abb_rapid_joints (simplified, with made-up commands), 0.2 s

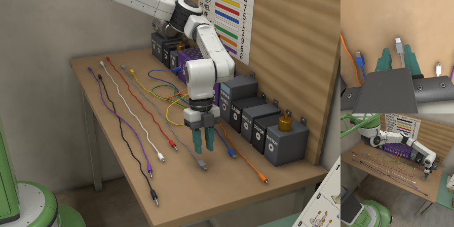R joints 15 68 98 84 -66 -69 -13, 559 -473 913, 0 -19 -98, -100 -1 0, 27. Torso joints 551. Base. Camera 121 -1336 1553, 32 82 -48, 93 -37 -2
MoveAbsJ [14.5,68.1,98.5,83.5,-66.5,-69.1,-12.8], v10, fine, tool0;
g_MoveTo 27.4;
Set_torso [550.6];
Set_base [0.0,0.0,0.0];

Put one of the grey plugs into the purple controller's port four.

MoveAbsJ [14.0,67.6,99.8,83.6,-65.8,-67.8,-13.1], v50, fine, tool0;
Set_base [0.1,-0.1,0.0];
